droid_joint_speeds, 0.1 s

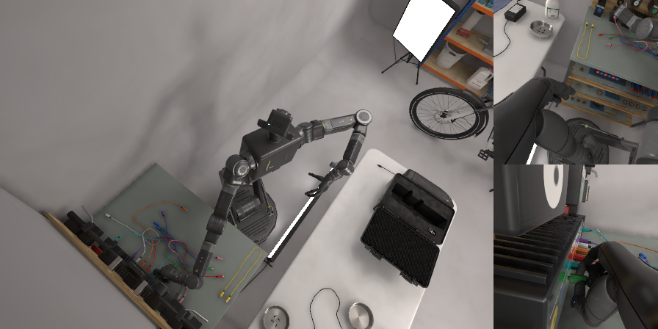R joints 34 35 39 31 -69 -84 135, 225 -800 35, -21 -63 -75, -89 -19 41, 0, tips 13 41 103, 17 64 108, 7 45 62, -10 44 56, -22 42 51. L joints -54 109 47 133 132 -45 16, 234 137 258, -63 -41 -66, -71 65 26, 96, tips 15 12 123, 21 -106 124, 4 -106 125, -13 -107 122, -28 -104 102. Torso joints 395. Base. Camera 539 -696 1720, -35 35 -87, 53 84 13

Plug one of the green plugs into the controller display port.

[-0.14, -0.05, 0.10, 0.28, 0.11, 0.05, -0.28, 1.00, 0.000, 0.000, 0.000, 0.000, 0.000, 0.000, 0.000, 0.000, 0.000, 0.000, 0.000, 0.000, 0.000, 0.000, 0.000, 0.00, 0.00, 0.00, 0.00, 0.00, 0.00, 0.00, 0.00, 0.000, 0.000, 0.000, 0.000, 0.000, 0.000, 0.000, 0.000, 0.000, 0.000, 0.000, 0.000, 0.000, 0.000, 0.000, 0.000, 0.000, 0.000, 0.00]
